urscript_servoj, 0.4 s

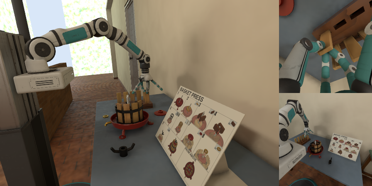R joints -28 66 62 0 52 -60, 662 325 132, 0 0 -100, 2 100 0, 14, tips 0 -15 146, 112 -36 130, 9 12 146, -9 12 146, -112 -36 130. Torso joints 785. Base. Camera 355 -943 470, 19 95 -26, 97 -21 -7
servoj([-0.4949, 1.1471, 1.0829, -0.0046, 0.9104, -1.0502])
rq_move(233)
set_thumb([0.000, -0.015, 0.146])
set_index([0.112, -0.036, 0.130])
set_middle([0.009, 0.012, 0.146])
set_ring([-0.009, 0.012, 0.146])
set_little([-0.112, -0.036, 0.130])
set_torso([0.785])
set_base([0.000, 0.000, 0.0000])

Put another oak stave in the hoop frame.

servoj([-0.4948, 1.1280, 1.0939, -0.0047, 0.9183, -1.0502])
rq_move(255)
set_thumb([0.000, -0.002, 0.140])
set_index([0.106, -0.034, 0.135])
set_middle([0.003, 0.003, 0.141])
set_ring([-0.001, 0.002, 0.141])
set_little([-0.106, -0.034, 0.135])
set_base([0.000, 0.000, -0.0001])
